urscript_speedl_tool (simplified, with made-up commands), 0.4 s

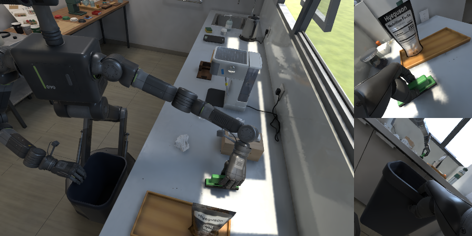R -406 901 507, 42 91 -6, 90 -42 -13, 0, tips 15 38 124, 20 54 125, 5 53 125, -13 54 120, -27 61 108. L 235 724 414, -21 98 5, 17 -1 98, 13, tips 15 -30 125, 20 -58 125, 5 -58 125, -12 -55 120, -27 -55 108. Base. Camera 1583, 5 68 73, 100 -7 0

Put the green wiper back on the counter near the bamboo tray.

right: speedl(in_tool([0.000, 0.000, 0.000, 0.00, 0.00, 0.00]), a=5)
right: rq_move(255)
right: set_thumb([0.003, 0.000, 0.000])
right: set_index([-0.001, -0.002, -0.002])
right: set_middle([0.000, 0.000, 0.000])
right: set_ring([0.000, 0.000, 0.000])
right: set_little([0.000, 0.000, 0.000])
left: speedl(in_tool([-0.004, -0.001, 0.021, 0.00, 0.00, 0.00]), a=5)
left: rq_move(255)
left: set_thumb([0.000, 0.000, 0.000])
left: set_index([0.000, 0.000, 0.000])
left: set_middle([0.000, 0.000, 0.000])
left: set_ring([0.000, 0.000, 0.000])
left: set_little([0.000, 0.000, 0.000])
set_base([0.000, 0.000, 0.000])
